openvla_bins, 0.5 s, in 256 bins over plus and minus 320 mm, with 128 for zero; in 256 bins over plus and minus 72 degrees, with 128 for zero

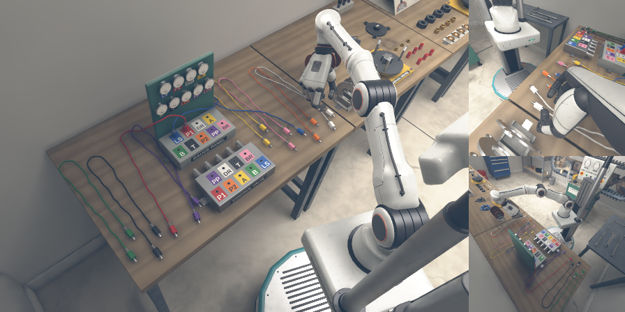R 359 -202 1403, 36 65 67, -61 71 -36, 20, tips 24 38 154, 24 96 157, 9 62 105, -14 57 94, -30 56 84. Base. Camera 1059, 5 -57 -82

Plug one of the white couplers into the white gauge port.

130 133 133 128 128 128 23 128 130 128 128 126 128 128 128 128 128 128 128 128 128 128 128 128 128
